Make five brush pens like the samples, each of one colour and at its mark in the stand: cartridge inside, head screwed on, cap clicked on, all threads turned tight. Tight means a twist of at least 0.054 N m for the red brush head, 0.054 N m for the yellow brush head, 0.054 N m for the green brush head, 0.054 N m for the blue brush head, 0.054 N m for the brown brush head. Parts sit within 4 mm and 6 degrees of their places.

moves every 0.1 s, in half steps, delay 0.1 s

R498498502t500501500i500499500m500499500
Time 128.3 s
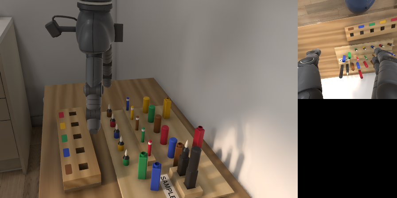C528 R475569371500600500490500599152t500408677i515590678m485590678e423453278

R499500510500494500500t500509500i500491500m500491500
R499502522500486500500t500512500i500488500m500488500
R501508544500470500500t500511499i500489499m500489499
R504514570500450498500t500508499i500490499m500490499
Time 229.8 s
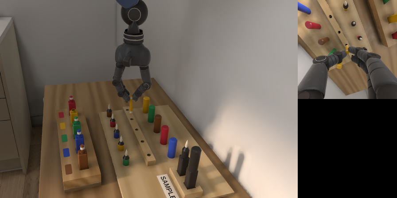C528 R487598442500600500403500523007t500487677i515510678m485523678e452469342

R408442466498498502500
R404454464
R400466464e481472453
R400474464e481474455
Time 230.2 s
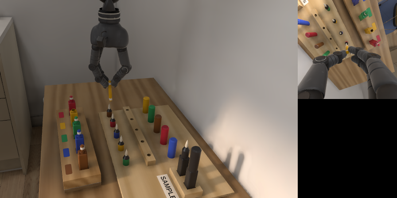C528 R467586434501600500402501522007t500487677i515510679m485523678e446461331

R410488468e488488461
R422502473e496500470
R443512482e501506480
R465516490
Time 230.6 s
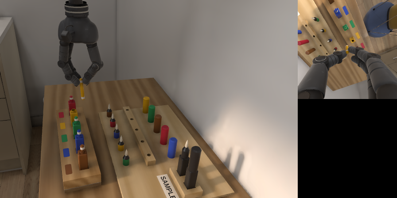C528 R449584426501600500402501522007t500487677i515510679m485523678e444459324

R482514495
R492508500
hold
hold
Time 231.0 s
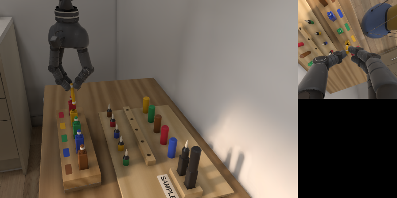C528 R446587425500600500402500522007t500487677i515510679m485523678e445460324

hold
R498508502500500502500
R498516500500498504500
R498514500502498504500
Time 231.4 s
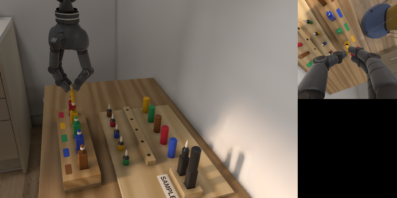C528 R446589425498600500402498521007t500487677i515510679m485523678e446462324

R498508502
R498504502500500502500
hold
hold
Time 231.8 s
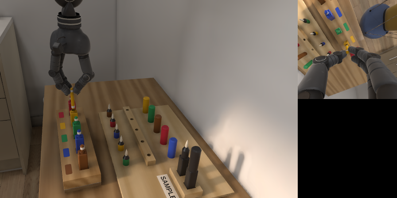C528 R446591425496600500402496521007t500487677i515510679m485523678e447463323

hold
R498500502
R498504502
R498508502500498500500
R498514502
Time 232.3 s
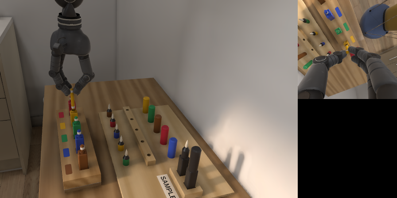C528 R446591425496600500402496521007t500487677i515510679m485523678e447464323

R498528502
R498540502
R498546502e515526509
R498544502e513524509
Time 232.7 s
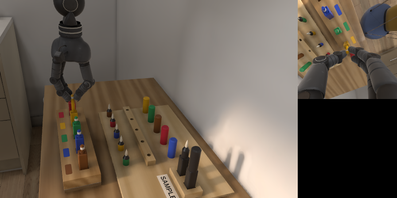C528 R446599425496600500402496520007t500487677i515510679m485523678e450469325

R496532502e512522505
R498518502e510518503
R498506500
hold
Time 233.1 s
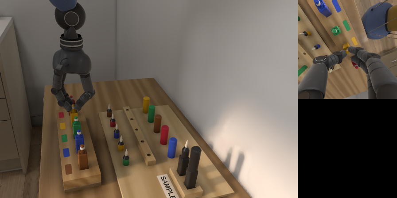C528 R446605425496600500402496520007t500487677i515510678m485523678e452472326

R498498502
hold
hold
hold
Rt500501500i500500499
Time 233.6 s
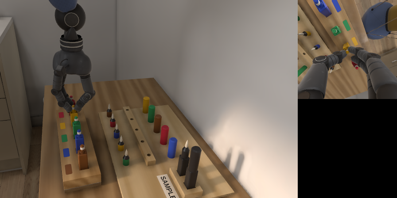C528 R446606425496600500402496520007t500487677i515510678m485523678e452472326

Rt500499500i500499500
Rt500498500i500501500m500502500
R498496502t500497500i500502500m500503500
R498482502t500497500i500504500m500505500
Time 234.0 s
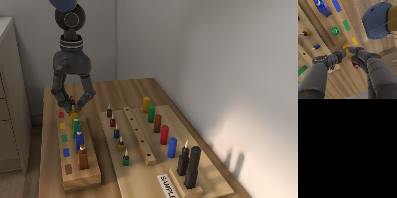C528 R446605425496600500402496520011t500485677i515512679m485524678e452472326

R500464504t500491500i500511500m500507500
R509444515500494498500m500504500
R522436529500488498500m500499500
R543464553500478498500m500496500e491478548
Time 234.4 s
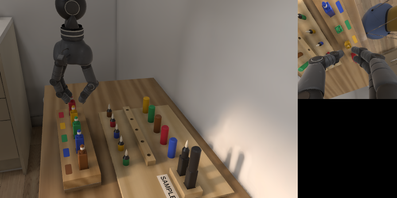C528 R448595428497600500401497516026t500477677i515522679m485529678e449466327

R562504574498470498500i500500499m500494500
R567534578498466496500m500495500
R562546572500468496500
R550552559502474496500
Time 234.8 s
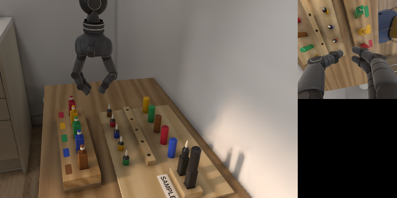C528 R462600444498600499400498492024t500476677i515522678m485523678e451468345

R539552546502478496500
R526546530502486496500e512528541
R515534519502492496500e509520525
R503520510
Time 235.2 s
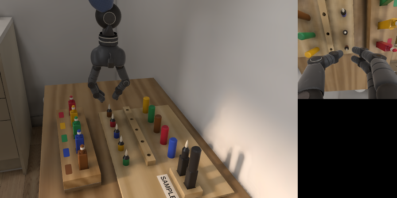C528 R469610451500600500402500480024t500476677i515522678m485522678e453474354

R500510504
R498502500
hold
R498498502
